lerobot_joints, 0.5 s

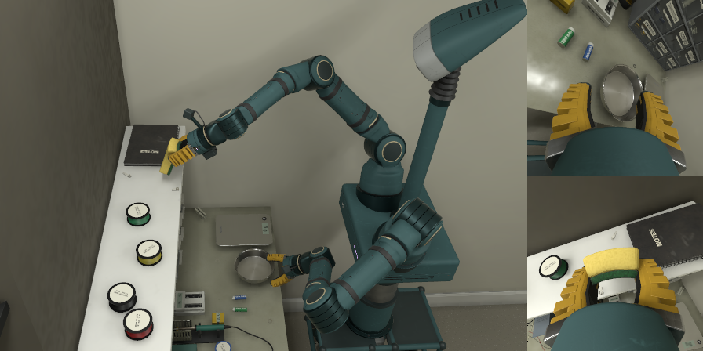R joints -7 41 28 79 90 -50 -100, 738 -22 576, 81 -9 -57, -15 -99 -6, 49. L joints 42 90 29 132 -11 -75 149, 436 34 105, 77 -27 -57, 12 -82 56, 59. Torso joints 219. Camera 624 1187 1508, -9 -76 -64, -100 8 5
{"right_j1.pos": -7.4, "right_j2.pos": 41.2, "right_j3.pos": 28.0, "right_j4.pos": 79.0, "right_j5.pos": 89.6, "right_j6.pos": -50.4, "right_j7.pos": -100.1, "right_grip.pos": 56, "left_j1.pos": 42.0, "left_j2.pos": 89.8, "left_j3.pos": 28.6, "left_j4.pos": 132.0, "left_j5.pos": -11.4, "left_j6.pos": -75.1, "left_j7.pos": 149.3, "left_grip.pos": 68, "t1.pos": 218.9}

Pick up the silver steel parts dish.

{"right_j1.pos": -7.4, "right_j2.pos": 41.2, "right_j3.pos": 28.0, "right_j4.pos": 79.0, "right_j5.pos": 89.5, "right_j6.pos": -50.4, "right_j7.pos": -100.1, "right_grip.pos": 52, "left_j1.pos": 41.4, "left_j2.pos": 91.7, "left_j3.pos": 28.2, "left_j4.pos": 127.9, "left_j5.pos": -12.1, "left_j6.pos": -72.9, "left_j7.pos": 149.7, "left_grip.pos": 41, "t1.pos": 218.9}
